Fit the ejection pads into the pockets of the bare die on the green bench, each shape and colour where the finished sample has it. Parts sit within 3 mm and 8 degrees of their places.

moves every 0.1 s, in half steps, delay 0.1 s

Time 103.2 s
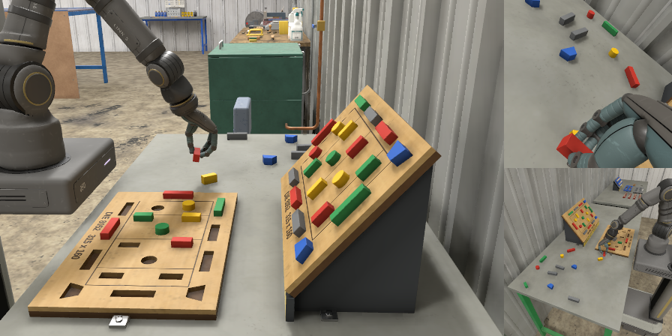C520 R469589518476595520597524499010t513525604i519547606m503549605e401482504

R505500392500548500500
R501500392498550500500
R499500394496550498500e500500500
R496500396496550498500
R494500398496548498500
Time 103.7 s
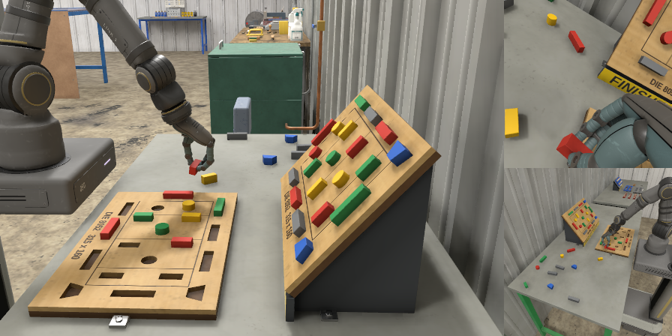C520 R470589495485595527591524465010t513525604i519547606m503549605e400481502

R490500398496550498500
R488500400494550500500
R486500400492550500500
R484500402492548500500
R482500404492548500500
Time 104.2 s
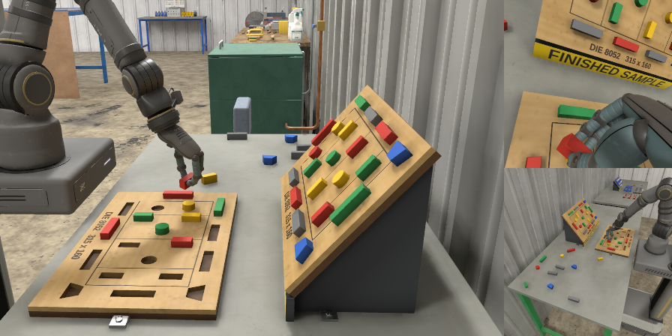C520 R468589476495596528575522437010t513525604i519547606m503549605e402482504

R478500407490548500500
R476500409490548500500e537530543
R476500411490548500500e545536545
R474500411488548502500e551540543
R474500411488548504500e557546539
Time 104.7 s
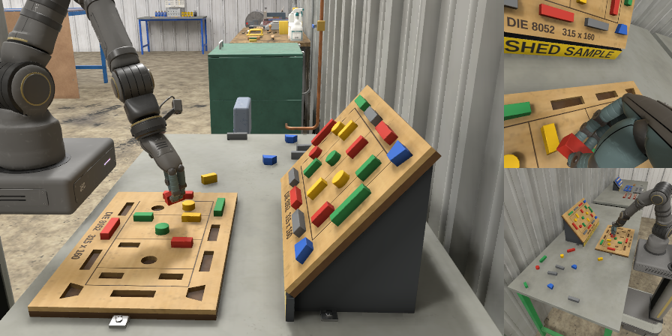C520 R463589457504597522548518414010t513525604i519547606m503549605e408486511

R472500413488548504500e561552535
R470502415490548504500
R468500415490548504500
R464502409488544506500
R458502397486534508500
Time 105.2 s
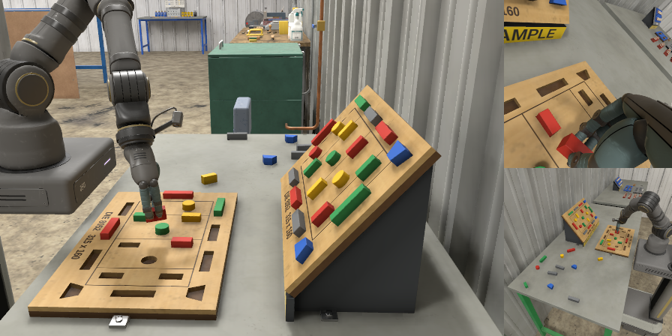C520 R457589436507599512511511401010t513525604i519547606m503549605e424499517

R453512389484524510500
R449522387484514512500
R456536405488508510500t503516495m500495498
R468544437492504506500
R483540466
